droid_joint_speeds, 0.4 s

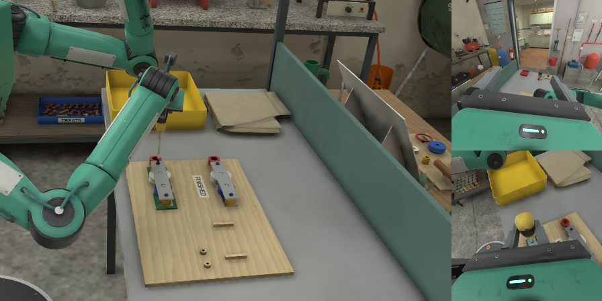R joints 63 9 -56 96 -96 72 -23, 531 171 1045, -10 78 -62, 99 12 -1, 33. L joints 68 33 -13 127 -112 77 10, 521 144 1378, 68 -73 -7, -73 -65 -22, 110. Torso joints 613. Camera 788 -1147 1665, -5 88 -48, 99 12 11

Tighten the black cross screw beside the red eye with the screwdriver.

[-0.05, 0.05, -0.07, 0.35, -0.71, -0.10, 0.95, 0.79, 0.00, 0.00, 0.00, 0.00, 0.00, 0.00, 0.00, 0.00, 0.000]
